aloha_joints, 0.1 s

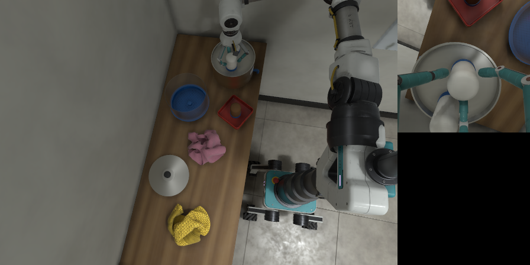R joints 20 90 -26 100 -92 84 -160, 399 -504 197, 0 -1 -100, 98 -19 0, 56, tips 0 -34 199, 30 17 199, -30 17 200. Torso joints 443. Base. Camera 325 131 1276, 15 -25 -96, -98 -13 -12
[0.353, 1.573, -0.452, 1.737, -1.599, 1.465, -2.788, 0.32, 0.000, -0.034, 0.199, 0.030, 0.017, 0.199, -0.030, 0.017, 0.200, 0.443, 0.000, 0.000, 0.000]

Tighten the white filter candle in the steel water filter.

[0.353, 1.570, -0.451, 1.738, -1.602, 1.468, -2.787, 0.32, 0.000, -0.035, 0.199, 0.030, 0.017, 0.199, -0.030, 0.017, 0.200, 0.443, 0.000, 0.000, 0.000]
